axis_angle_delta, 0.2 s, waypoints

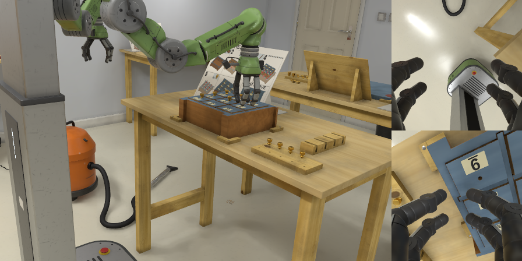R 504 -267 129, 0 1 -100, 38 92 1, 23, tips 18 -20 146, 18 20 147, -18 20 147, -18 -20 147. L 325 512 175, 0 0 -100, 64 -77 0, 83, tips 18 49 146, 18 -50 146, -18 -49 147, -18 50 147. Base. Camera -399 -1126 435, 59 74 -32, 79 -62 4

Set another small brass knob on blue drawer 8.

right position: -1.2 -4.9 -0.3; rotation: -0.07 0.01 -1.00 8.5; gripper: 2.4; thumb: 0.0 -0.1 0.0; index: 0.0 0.0 0.0; middle: 0.0 0.0 0.0; ring: 0.0 0.0 0.0
left position: 0.0 0.0 0.0; rotation: 0.27 0.96 -0.02 0.1; gripper: 8.4; thumb: 0.0 0.1 0.0; index: 0.0 0.0 0.0; middle: 0.0 -0.1 -0.1; ring: 0.0 0.1 0.0
